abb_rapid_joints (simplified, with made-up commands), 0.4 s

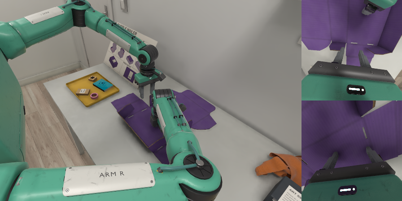R joints 76 19 -97 87 77 -78 75, 589 -29 15, 0 0 -100, -10 -99 0, 92. L joints 97 31 -112 93 95 -72 -26, 613 148 109, -1 0 -100, -100 -7 1, 46. Torso joints 640. Base. Camera 294 -460 660, 37 66 -65, 88 -47 2
T_ROB_R: MoveAbsJ [76.2,19.0,-96.9,86.5,77.3,-77.9,75.5], v10, fine, tool0;
T_ROB_R: g_MoveTo 92.3;
T_ROB_L: MoveAbsJ [96.7,31.5,-111.6,93.3,95.4,-71.7,-26.0], v10, fine, tool0;
T_ROB_L: g_MoveTo 46.4;
Set_torso [639.7];
Set_base [0.0,0.0,0.0];

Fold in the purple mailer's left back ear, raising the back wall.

T_ROB_R: MoveAbsJ [75.9,20.2,-96.1,87.4,77.4,-78.8,81.5], v30, fine, tool0;
T_ROB_R: g_MoveTo 92.4;
T_ROB_L: MoveAbsJ [96.4,30.6,-111.2,91.5,95.4,-71.9,-28.8], v30, fine, tool0;
Set_torso [638.9];
Set_base [0.1,0.0,0.0];
